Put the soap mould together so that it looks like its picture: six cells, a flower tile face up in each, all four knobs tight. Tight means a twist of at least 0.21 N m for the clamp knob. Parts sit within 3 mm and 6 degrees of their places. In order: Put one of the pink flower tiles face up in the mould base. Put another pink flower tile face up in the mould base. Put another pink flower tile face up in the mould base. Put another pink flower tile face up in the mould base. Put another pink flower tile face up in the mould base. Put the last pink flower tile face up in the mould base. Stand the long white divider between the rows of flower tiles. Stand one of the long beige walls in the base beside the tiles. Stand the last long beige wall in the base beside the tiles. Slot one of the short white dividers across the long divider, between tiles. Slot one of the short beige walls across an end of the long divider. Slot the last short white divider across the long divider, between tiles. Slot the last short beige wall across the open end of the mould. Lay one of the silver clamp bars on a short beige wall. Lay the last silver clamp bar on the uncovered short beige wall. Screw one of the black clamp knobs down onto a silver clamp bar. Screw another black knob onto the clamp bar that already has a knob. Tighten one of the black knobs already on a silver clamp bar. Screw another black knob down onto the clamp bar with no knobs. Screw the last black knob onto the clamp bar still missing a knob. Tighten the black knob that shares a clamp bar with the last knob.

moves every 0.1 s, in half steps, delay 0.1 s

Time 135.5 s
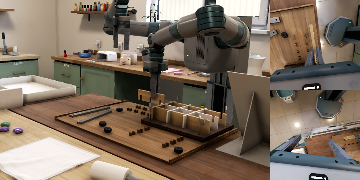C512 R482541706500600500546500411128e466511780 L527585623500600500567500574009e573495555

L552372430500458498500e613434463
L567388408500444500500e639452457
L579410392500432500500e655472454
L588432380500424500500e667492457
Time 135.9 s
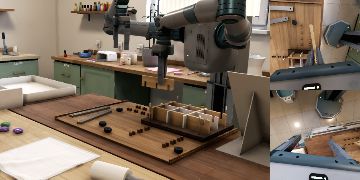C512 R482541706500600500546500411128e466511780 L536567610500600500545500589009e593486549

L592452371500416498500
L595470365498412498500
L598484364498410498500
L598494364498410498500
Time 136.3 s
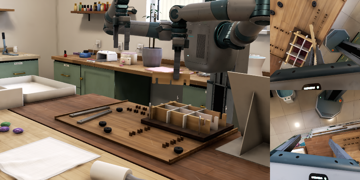C512 R482541706500600500546500411128e466511780 L550561589500600501501499600009e621490543

L598504364498410498500e657562496
L598512364498412498500e649568504
L598520364498418498500e637574512
L595534367498426500500e623576519
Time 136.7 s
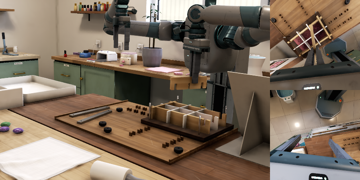C512 R483541706500600500546500411128e466511780 L565562568500600501455499589009e646501543

L591550375497434497500
L579562392497448497500
L559568419497464497500
L538564449
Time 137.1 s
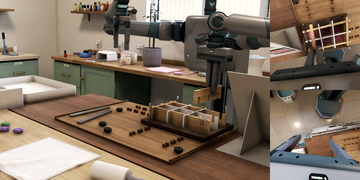C512 R483541706500600500546500411128e466511780 L577570550500600501430499571009e662512546

L521552472
L511536488
L505522497
L504512501
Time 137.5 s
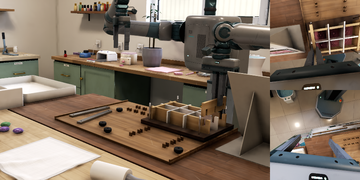C512 R482541706500600500546500411128e466511780 L580578546501600500427500569009e664514547

hold
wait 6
L499496504
hold
hold
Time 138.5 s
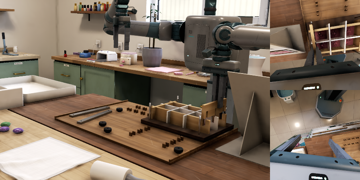C512 R483541706500600500546500411128e466511780 L580579546500600500427500569009e665515547

hold
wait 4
L501508504
L501520504
L501534504
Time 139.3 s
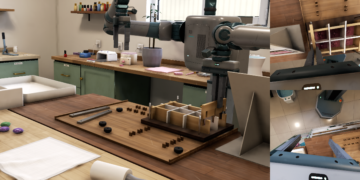C512 R483541706500600500546500411128e466511780 L580580547500600500427500569009e664515547

L501540504
L502536502
L502532502498498500500
L502526502496498499500
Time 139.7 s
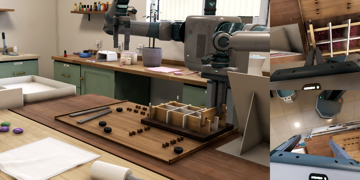C512 R482541706500600500546500411128e466511780 L580586547501600500427500569009e664515547

L502524502495500497500
L502520502
L502516502
L500512502
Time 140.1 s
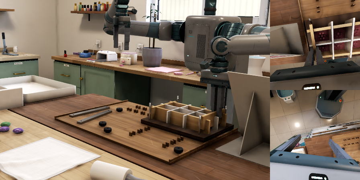C512 R482541706500600500546500411128e466511780 L580589547502600498427503569009e663515547

L502512502
L502512502503500503500
L502512502505500505500
L500508502
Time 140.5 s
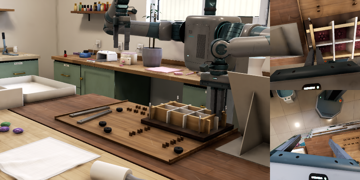C512 R482541706500600500546500411128e466511780 L580592547501600499427502569009e664516547

hold
hold
hold
L502500502500500500525
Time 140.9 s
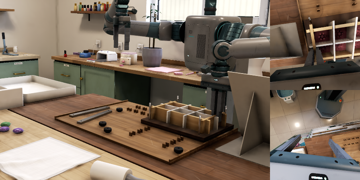C512 R483541706500600500546500411128e466511780 L580593547500600500427500569009e664516547

hold
hold
hold
hold
L499496504
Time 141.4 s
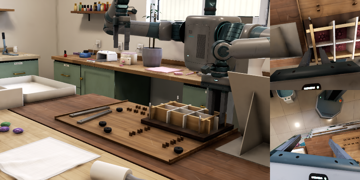C512 R483541706500600500546500411128e466511780 L580593547500600500427500569034e664516547

L499494504
L499484504
L502468502
L502448502
L497432503
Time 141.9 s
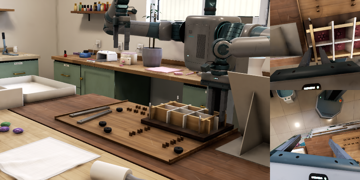C512 R482541706500600500546500411128e466511780 L579589547500600500427500569034e665516547

L479430510
L453438516500498500500
L416450529500496500500e406442473
L383462540
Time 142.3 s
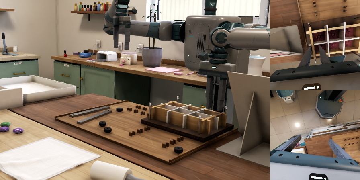C512 R483541706500600500546500411128e466511780 L574580548500600500427500568034e659512545

L361472547500494500500
L349480553500494500500
L347490554500492500500
L345494554500492502500
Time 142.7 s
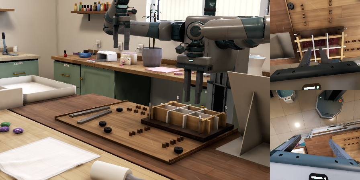C512 R482541706500600500546500411128e466511780 L554576555501600500425500566034e641503542

L343496553500490502500
L343498553500490502500e328464519
L343498553500490502500e328472530
L342500555500490502500e332480539
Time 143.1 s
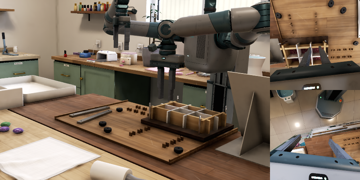C512 R482541706500600500546500411128e466511780 L526576564501600500421501561034e607494543

L343500553499490504500e338490546
L343504553500490502500e342496555
L343508551500492502500
L343514551500492502500
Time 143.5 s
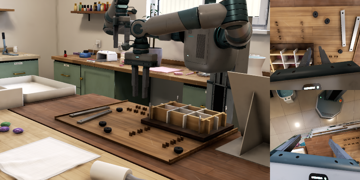C512 R482541706500600500546500411128e466511780 L504577571501600500418501558034e588492549

L345522552499492504500
L348532550499492504500
L354548548499492504500
L365562544
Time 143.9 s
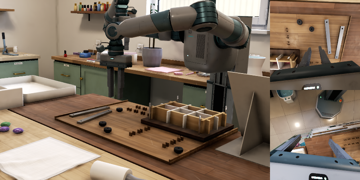C512 R482541706500600500546500411128e466511780 L477581580501600500416501554034e559497564

L394574534500496502500
L425578524
L459566511
L481548504
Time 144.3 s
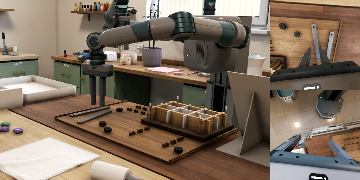C512 R482541706500600500546500411128e466511780 L462593585501600501415501552034e545507576

L494528499
L500516498
hold
hold
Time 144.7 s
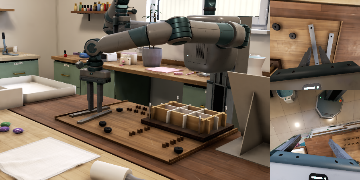C512 R482541706500600500546500411128e466511780 L461597585500600500415500552034e544510577

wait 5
L504498499
hold
hold
L504498499
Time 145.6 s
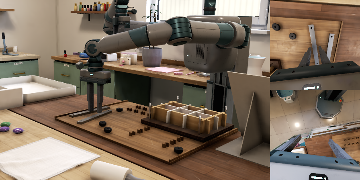C512 R482541706500600500546500411128e466511780 L461597585500600500415500552034e544510576

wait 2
L504508501
L506516499
L506526499
L506528499
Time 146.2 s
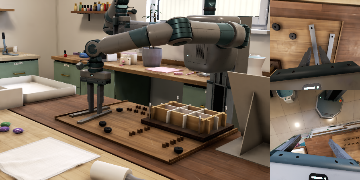C512 R482541706500600500546500411128e466511780 L461599585500600500415500552034e544511576

L504526501
L504520501
hold
L502504500
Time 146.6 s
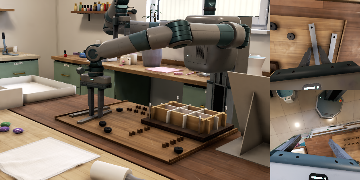C512 R482541706500600500546500411128e466511780 L462603585500600500415500552034e544513576

hold
hold
hold
L502498498500500502466
hold
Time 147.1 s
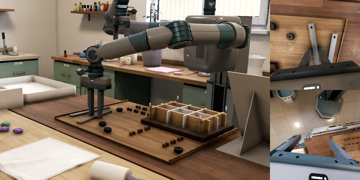C512 R482541706500600500546500411128e466511780 L461603585500600500415500552034e544513576

hold
hold
L504498501
L504496501
L504494501
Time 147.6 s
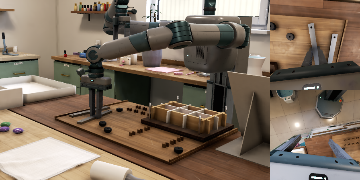C512 R482541706500600500546500411128e466511780 L461603585500600500415500552021e544513576

L504486501
L504474501
L506450499
L515424499
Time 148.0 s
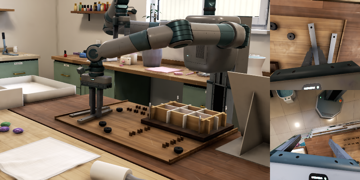C512 R482541706500600500546500411128e466511780 L462601585499600500415500552021e545511575

L535394498500502500500e525432479
L562376497500504500500
L595378494500508498500
L625394493500510498500
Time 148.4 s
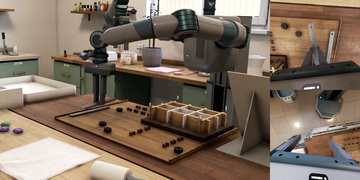C512 R482541706500600500546500411128e466511780 L469584584499600499416499554021e552499569

L648422490500512498500
L662446489502514498500
L670470488503516497500
L674486489503516497500e638488430
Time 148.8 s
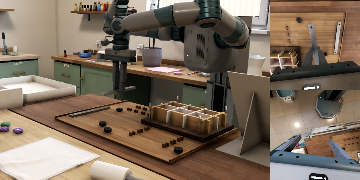C512 R482541706500600500546500411128e466511780 L492573583499600499420499560021e573490556

L674496489501516496500e639496438
L672502491500514498500e641502445
L663508493500512498500e635512454
L647514493500510498500e621520463
